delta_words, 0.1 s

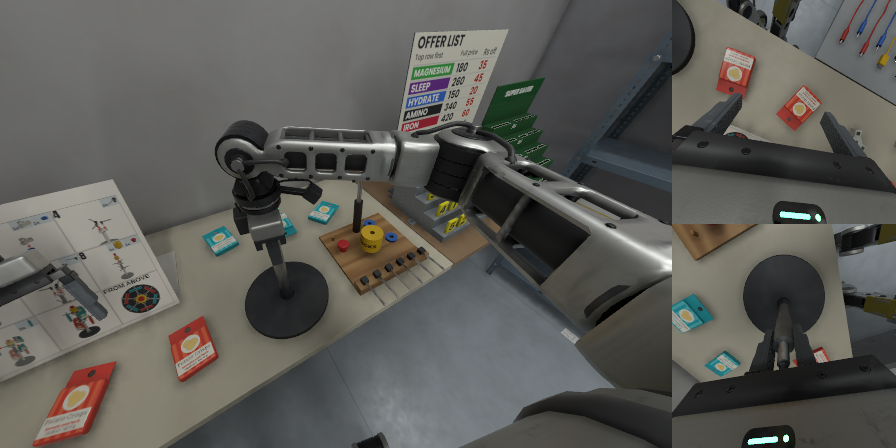R -119 337 285, 0 100 0, 35 0 -94, 24. L -419 342 124, 30 91 -29, -70 0 -71, 110. Base. Head -16 43. Camera 505, 0 68 74, 100 0 0

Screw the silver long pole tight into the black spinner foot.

R away 1 tipaway 0 close 24 L right 0 B500500500
